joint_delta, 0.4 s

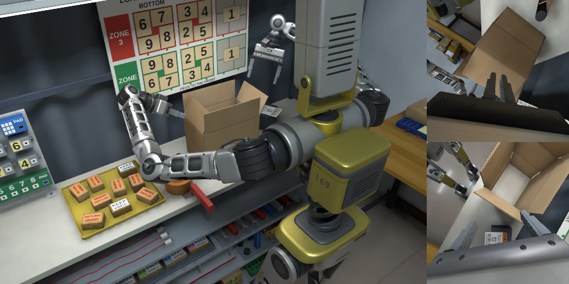R joints 92 37 -65 78 106 -105 94, 489 -160 298, -9 35 -93, 73 66 18, 94. L joints 61 36 -29 68 106 -105 -45, 509 195 237, -13 -81 -57, 94 7 -32, 11. Torso joints 456. Base. Camera -476 641 890, 70 -41 -59, -53 -85 -3

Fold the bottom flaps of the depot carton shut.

R588438380589439507299504 L517544477616486522442489 T499 B500500500
